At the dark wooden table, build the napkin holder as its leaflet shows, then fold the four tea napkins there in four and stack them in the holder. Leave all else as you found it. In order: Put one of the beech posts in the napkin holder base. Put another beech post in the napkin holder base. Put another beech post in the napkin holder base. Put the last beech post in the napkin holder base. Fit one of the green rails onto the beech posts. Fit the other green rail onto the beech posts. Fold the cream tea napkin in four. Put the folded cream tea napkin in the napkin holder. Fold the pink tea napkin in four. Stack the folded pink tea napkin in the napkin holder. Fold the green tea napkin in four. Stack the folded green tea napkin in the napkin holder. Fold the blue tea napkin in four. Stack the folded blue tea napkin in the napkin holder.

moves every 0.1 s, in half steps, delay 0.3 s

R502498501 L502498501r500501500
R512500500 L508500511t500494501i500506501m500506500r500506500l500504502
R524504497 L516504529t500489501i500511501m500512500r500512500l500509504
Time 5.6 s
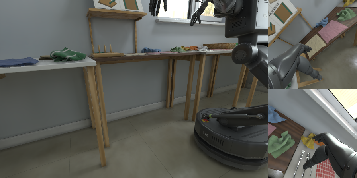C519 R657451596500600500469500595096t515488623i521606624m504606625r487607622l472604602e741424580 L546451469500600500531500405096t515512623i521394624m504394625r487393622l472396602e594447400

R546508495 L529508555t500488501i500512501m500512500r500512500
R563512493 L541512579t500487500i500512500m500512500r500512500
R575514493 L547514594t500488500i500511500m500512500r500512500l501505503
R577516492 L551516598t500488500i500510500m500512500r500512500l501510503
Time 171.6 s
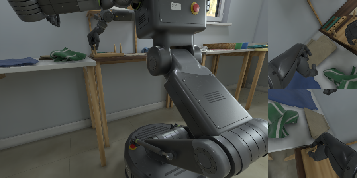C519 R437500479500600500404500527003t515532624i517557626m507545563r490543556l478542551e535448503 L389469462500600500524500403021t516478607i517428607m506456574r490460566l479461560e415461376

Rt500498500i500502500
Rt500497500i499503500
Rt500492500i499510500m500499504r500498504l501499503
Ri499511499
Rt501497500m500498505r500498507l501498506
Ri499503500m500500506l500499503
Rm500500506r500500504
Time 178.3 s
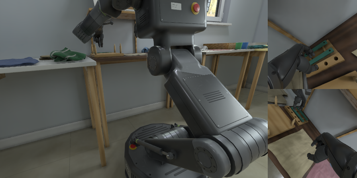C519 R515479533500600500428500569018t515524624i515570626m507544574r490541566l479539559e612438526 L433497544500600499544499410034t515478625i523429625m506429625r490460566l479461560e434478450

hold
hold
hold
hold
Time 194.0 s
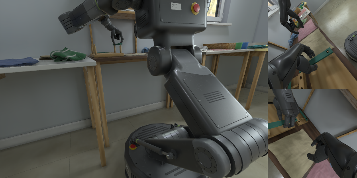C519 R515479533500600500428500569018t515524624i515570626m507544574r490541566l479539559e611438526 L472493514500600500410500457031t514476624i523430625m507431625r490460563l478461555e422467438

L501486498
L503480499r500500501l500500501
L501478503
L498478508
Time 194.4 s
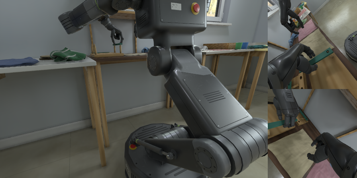C519 R515479533500600500428500569018t515524624i515570626m507544574r490541566l479539559e611438526 L472492514500600500410500457031t515476624i523430625m507430625r490460565l479462559e422467438

L495484509
L497490505
hold
hold
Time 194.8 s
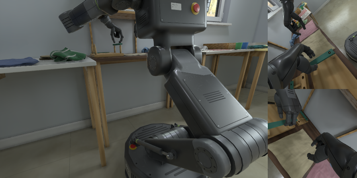C519 R515479533500600500428500569018t515524624i515570626m507544574r490541566l479539559e611438526 L472489515500600500410500457031t515476624i523430625m507430625r490460566l478462559e422466440

Li500501500m500501500
L499498502t500496500i500505500m500505500
L497498505
L494498511t500496500i500505500m500505500
L492496514t500496500i500505500m500505500
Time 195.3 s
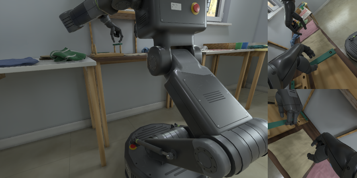C519 R515479533500600500428500569018t515524624i515570626m507544574r490541566l479539559e611438526 L471488516500600500410500457030t515476624i523431625m507431625r490460566l478462559e422465440

L490496518i500505500m500505500
L490496518t500497500i500506500m500505500
L489498519t500496500i500506500m500505500
L490500518i500506500m500505500
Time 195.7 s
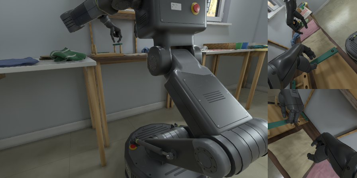C519 R515479533500600500428500569018t515524624i515570626m507544574r490541566l479539559e611438526 L470488518500600500410500457018t515470624i523438626m507438625r490460566l478462559e423465442

L492500519t500496500i500506500m500505500
L493502517t499496500i500505500m500506500
L492500514t499496500
L494500511t500496500i500502499
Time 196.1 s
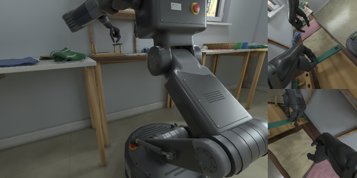C519 R515479533500600500428500569018t515524624i515570626m507544574r490541566l479539559e611438526 L468488522500600500410500457007t516466624i524445626m507444626r490460566l478462559e424464444

Lt500496500
Lt500496500
L501498498t500498500
Lt501495498i499503499m499503498r500500499
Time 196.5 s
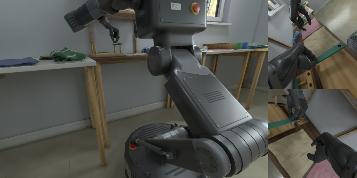C519 R515479533500600500428500569018t515524624i515570626m507544574r490541566l479539559e611438526 L466488525500600500410500457000t515462624i523450625m507449626r490460566l478462559e426464446

Lt501488496i498507498m499506497r500500497l501499498
L501500498t501488495m499506496l501499497
L503504499t500497499i500502499m500501499r500500497
L503506499r500500497l500500498
L503506499t501498499r500500497l500500498
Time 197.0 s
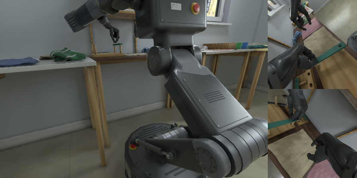C519 R515479533500600500428500569018t515524624i515570626m507544574r490541566l479539559e611438526 L466489525500600500410500457000t515459624i523450625m506450625r490460565l479461559e426464447

L501506498r500499498l500499498
L501506498l500499499
L501506498
L501508498t501491497i498505498m500505498
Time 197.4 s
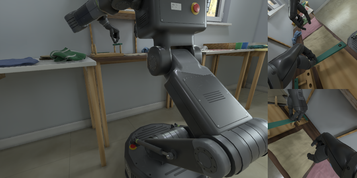C519 R515479533500600500428500569018t515524624i515570626m507544574r490541566l479539559e611438526 L466490525500600500410500457000t515459624i524450625m506450625r490460561l479461555e426465447

L501508498t502484494i497508497m499508496r500499499
L501508498t502482493i497509497m499509496r500499498l500499498
L502508496m499508496r500499497
L501512498l500499498
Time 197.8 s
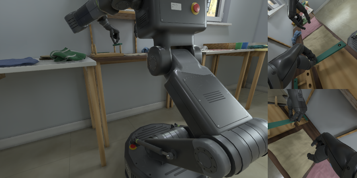C519 R515479533500600500428500569018t515524624i515570626m507544574r490541566l479539559e611438526 L466491525500600500410500457000t515459623i524451625m506450624r490459560l478460554e426465446

L501514498r499499498
L499516497i498507496l500500499
L499520497
L499522497r500500499
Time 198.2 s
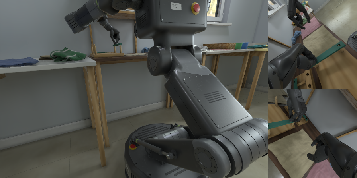C519 R515479533500600500428500569018t515524624i515570626m507544574r490541566l479539559e611438526 L467491525500600501410500457000t514457623i523452625m505452624r490458558l478459552e426466446

L499526497
L499528497
L499532497
L500500500500500500500
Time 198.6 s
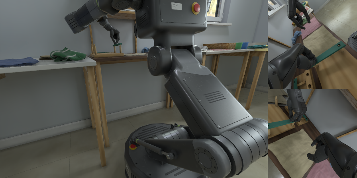C519 R515479533500600500428500569018t515524624i515570626m507544574r490541566l479539559e611438526 L467491525500600501410501457000t514457623i522451624m505452624r489457556l478459551e426466446

hold
hold
L500500496500500500500
L500500496
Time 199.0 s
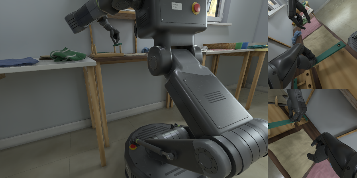C519 R515479533500600500428500569018t515524624i515570626m507544574r490541566l479539559e611439526 L467491525500600501410500457000t514457623i522451624m505452624r490457556l478459551e426466446

hold
hold
L502490492499500502500
L506484485
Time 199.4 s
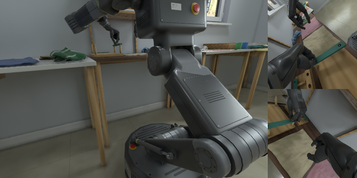C519 R515479533500600500428500569018t515524624i515570626m507544574r490541566l479539559e611438526 L467491526501600501410501457000t514457623i522451625m505452624r490457556l478459551e426466446

L513478473
L519482460499502502500
L522488451
L524494447
L525496450
